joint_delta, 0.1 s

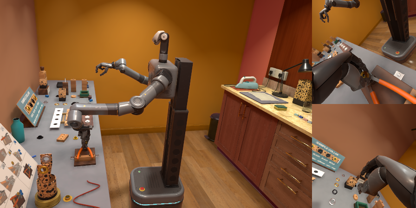R joints -13 44 13 137 16 -56 36, 527 -396 310, 57 -9 -82, 80 -14 58, 26, tips 16 25 124, 25 68 124, 6 68 124, -13 40 66. L joints 42 51 -26 55 95 -99 -103, 569 398 72, 1 0 -100, 24 97 0, 17, tips 18 -30 123, 25 -64 124, 6 -64 124, -14 -43 56. Torso joints 687. Base. Camera 421 1690 809, -19 -92 -34, -98 17 9

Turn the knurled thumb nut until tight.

R500500499499500500500499t500500500i500499500m500500500r500500499 L527486484464489475454485t500477492i499513496m500512495r500501501
